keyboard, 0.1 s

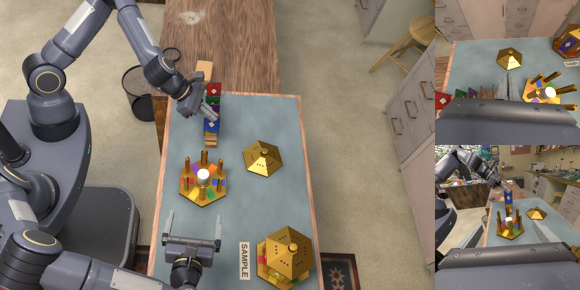R -8 884 326, 10 27 96, 100 0 -10, 110. L 36 919 674, 71 68 -17, -23 0 -97, 3. Base. Camera 1100, 5 85 53, 100 -6 0

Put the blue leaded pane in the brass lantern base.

L> d1 r10 s4 e4 x3
